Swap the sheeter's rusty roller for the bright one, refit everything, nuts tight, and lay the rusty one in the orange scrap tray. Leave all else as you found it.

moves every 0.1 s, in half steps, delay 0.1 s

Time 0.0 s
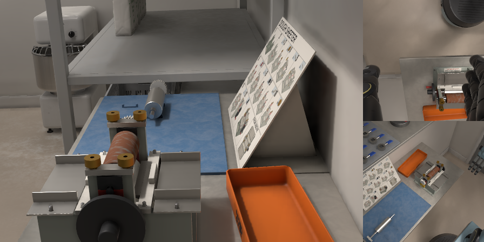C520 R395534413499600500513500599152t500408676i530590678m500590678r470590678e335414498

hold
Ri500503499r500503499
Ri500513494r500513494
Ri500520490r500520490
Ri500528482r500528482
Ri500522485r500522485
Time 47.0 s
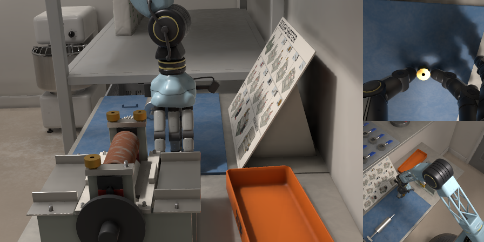C520 R491617529500600500496500400027t500474675i530600674m500524678r470600674e425454541

Ri500515490m500502500r500516489
Rt500499500i500512491r500512491
Ri500509492r500509492
Ri500507494
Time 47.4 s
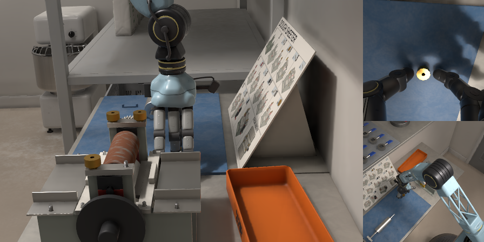C520 R491617529500600500496500400034t500470675i530618662m500528678r470620661e425454541

Ri500505496r500502498
Rr500505496
Rr500505496
Rr500505496
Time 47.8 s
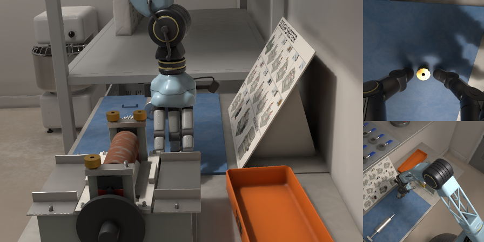C520 R491617529500600500496500400034t500470675i530624657m500528678r470622659e425454541

R500490500i500501499r500501499
R498478501
R498460501500508500500t500501500i500501499m500497499
R500444500500518500500t500507498i500499501m500489497r500497502
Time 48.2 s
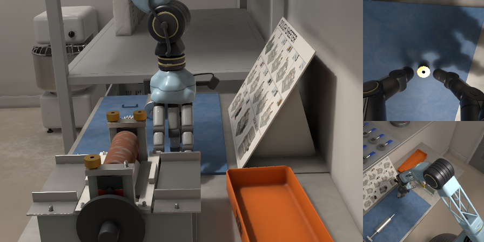C520 R491614530500600500496500400034t500470675i530623658m500528678r470624657e424453541

R501424502500530500500t500501500i500502498m500499500r500500499
R500410500500542500500t500506499i500500499m500492498r500498502
R498392494500554500500t500498501i500502498m500505502r500503498
R494380487500560503500i500504497
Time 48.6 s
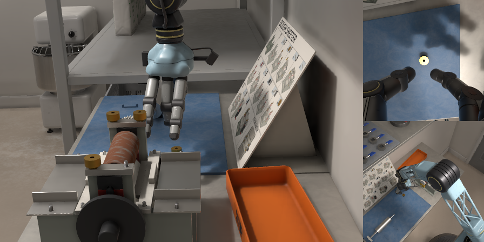C520 R491597529501600500470500405024t500474675i530621660m500521676r470624658e416444545

R490378472500562503500i500503497
R488386456501564502500i500504496
R479404429501564502500
R472426407500564503500i500501499
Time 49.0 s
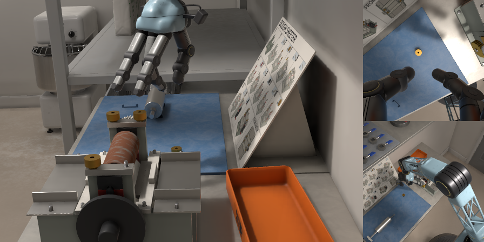C520 R489573523501600500430501428030t500472675i530624658m500526678r470625657e404432551

R465456389500564503500e482484474
R463482381501564502500
R461496375500564500500
R462500376498564501500
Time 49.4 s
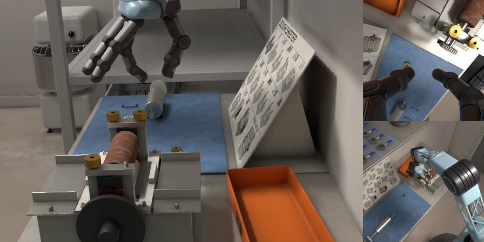C520 R482565499501600501405501468030t500472676i530624657m500526678r470625657e399428546

R464500378498564501500
R464500378501562502500
R462502376500562500500
R461500378500564500500
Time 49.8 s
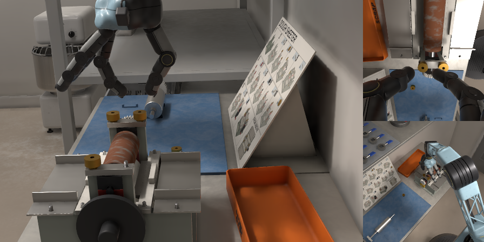C520 R475565473500600501401500514030t500472676i530624657m500526678r470625657e402431539

R461500378498564501500
R461500378498564501500
R465502387500558500500
R467502398500552500500
